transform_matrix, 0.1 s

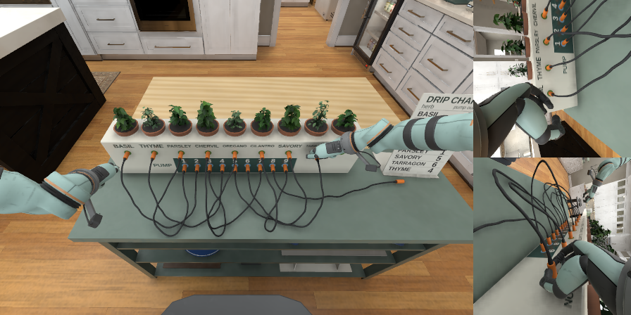R 569 -263 891, 50 4 -87, -8 100 0, 1, tips 18 30 89, 15 50 91, 5 38 52. L 444 374 936, 29 58 -76, -89 45 0, 8, tips 14 -25 90, 15 -54 92, 5 -36 62. Base. Head 0 45. Camera 113 1 1414, 65 0 -76, 0 -100 0
right matrix: -0.864 -0.085 0.497 0.569 -0.076 0.996 0.039 -0.263 -0.499 -0.004 -0.867 0.891; gripper: 0.001; thumb: 0.018 0.030 0.089; index: 0.015 0.050 0.091; middle: 0.005 0.038 0.052
left matrix: -0.341 -0.894 0.289 0.444 -0.684 0.448 0.577 0.374 -0.645 -0.001 -0.764 0.936; gripper: 0.008; thumb: 0.014 -0.025 0.090; index: 0.015 -0.054 0.092; middle: 0.005 -0.036 0.062
base: 0.000 0.000 0.000
head: 0.000 0.778

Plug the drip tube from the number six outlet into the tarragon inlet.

right matrix: -0.864 -0.081 0.498 0.573 -0.073 0.997 0.036 -0.266 -0.499 -0.006 -0.867 0.891; gripper: 0.000; thumb: 0.018 0.045 0.080; index: 0.019 0.033 0.081; middle: 0.005 0.038 0.053
left matrix: -0.342 -0.894 0.289 0.444 -0.683 0.448 0.577 0.374 -0.645 0.000 -0.764 0.936; index: 0.014 -0.054 0.092
